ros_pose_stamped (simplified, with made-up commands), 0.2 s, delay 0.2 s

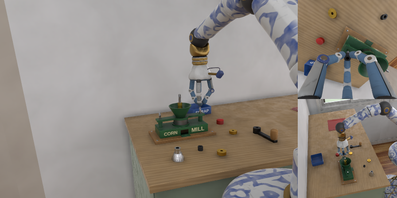R 623 3 129, 0 0 -100, 2 100 0, 13, tips 0 -14 146, 12 7 146, -13 7 146. Base. Camera -213 364 369, 96 -17 -23, -19 -98 -8
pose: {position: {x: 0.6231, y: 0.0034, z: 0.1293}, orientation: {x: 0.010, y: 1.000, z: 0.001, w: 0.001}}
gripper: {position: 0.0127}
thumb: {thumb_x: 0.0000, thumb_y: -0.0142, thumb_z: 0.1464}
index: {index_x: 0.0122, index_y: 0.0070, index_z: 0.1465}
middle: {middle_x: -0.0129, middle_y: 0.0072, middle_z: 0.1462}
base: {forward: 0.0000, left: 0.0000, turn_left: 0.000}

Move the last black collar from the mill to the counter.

pose: {position: {x: 0.6168, y: -0.0646, z: 0.1152}, orientation: {x: 0.266, y: 0.964, z: 0.001, w: 0.000}}
gripper: {position: 0.0000}
thumb: {thumb_x: 0.0000, thumb_y: -0.0079, thumb_z: 0.1443}
index: {index_x: 0.0022, index_y: 0.0010, index_z: 0.1415}
middle: {middle_x: -0.0039, middle_y: 0.0022, middle_z: 0.1421}
base: {forward: 0.0000, left: 0.0001, turn_left: 0.000}
